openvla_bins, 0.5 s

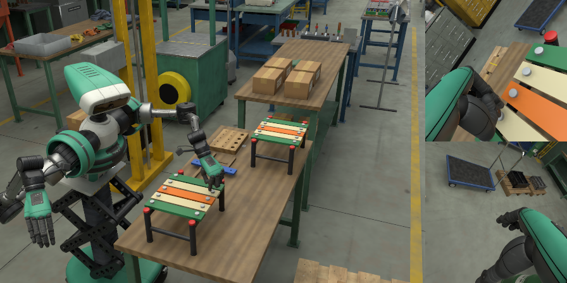R -519 284 1316, 2 87 49, 36 44 -82, 96, tips 15 -12 123, 21 106 124, 4 106 125, -13 107 122, -28 104 102. L -8 194 1692, 2 88 47, -62 -36 70, 0, tips 21 -44 80, 18 -45 124, 6 -43 75, -10 -40 66, -22 -39 60. Base. Camera 1179, -2 -88 -48

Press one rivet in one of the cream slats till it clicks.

128 128 128 128 128 128 255 128 128 128 128 128 128 128 128 128 128 128 128 128 128 128 135 135 152 128 126 125 0 128 128 128 129 129 128 128 128 128 128 128 128 128 128 128 128 128 128
